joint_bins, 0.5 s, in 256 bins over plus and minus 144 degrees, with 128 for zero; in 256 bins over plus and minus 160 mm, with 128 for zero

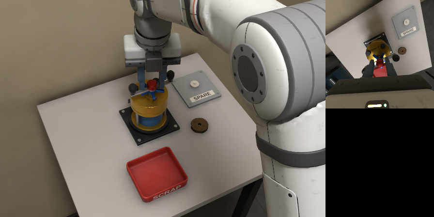R joints 3 26 92 0 61 17, 615 -29 152, 0 0 -100, -34 -94 0, 32. Torso joints 368. Camera 92 220 763, 56 -30 -77, -44 -90 3

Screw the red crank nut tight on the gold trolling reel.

128 128 128 128 129 74 73 128
